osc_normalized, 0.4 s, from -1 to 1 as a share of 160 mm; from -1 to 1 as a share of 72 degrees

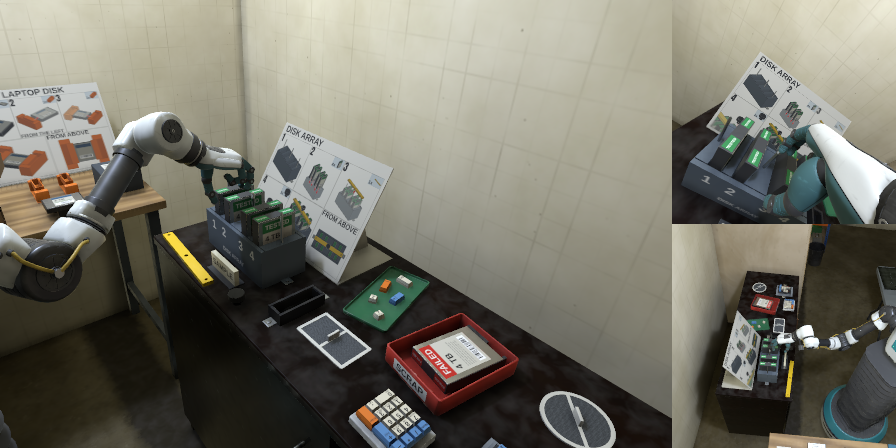R 597 -383 200, 23 -7 -97, 83 -51 23, 62, tips 15 5 125, 24 79 125, 7 85 125, -10 40 66, -22 39 60. Base. Camera -210 -887 638, 84 26 -48, 32 -95 6

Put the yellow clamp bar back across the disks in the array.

[-0.119, 0.456, -0.216, 0.002, -0.059, -0.012, 0.01, 0.002, 0.042, -0.004, 0.000, -0.020, 0.000, 0.000, -0.033, -0.003, 0.000, 0.000, 0.000, 0.002, 0.000, -0.008, 0.000, 0.000, 0.000]
